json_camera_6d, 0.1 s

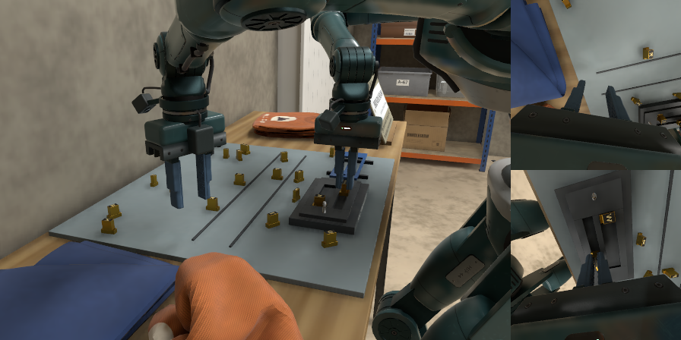R 162 22 814, 1 94 34, -94 -11 33, 8. L -99 38 679, 1 94 35, 73 -25 64, 39. Base. Camera 355, -1 -94 -34
{"right": {"position": [0.162, 0.022, 0.814], "rotation": [-0.343, 0.322, -0.883, -0.939, -0.109, 0.325], "gripper": 0.008}, "left": {"position": [-0.099, 0.038, 0.679], "rotation": [-0.685, -0.246, 0.686, 0.729, -0.246, 0.639], "gripper": 0.039}, "base": [0.000, 0.000, 0.000]}

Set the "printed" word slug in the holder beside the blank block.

{"right": {"position": [0.161, 0.023, 0.814], "rotation": [-0.343, 0.321, -0.883, -0.939, -0.108, 0.325], "gripper": 0.005}, "left": {"position": [-0.099, 0.038, 0.679], "rotation": [-0.685, -0.245, 0.686, 0.729, -0.246, 0.639], "gripper": 0.039}, "base": [0.000, 0.000, 0.000]}
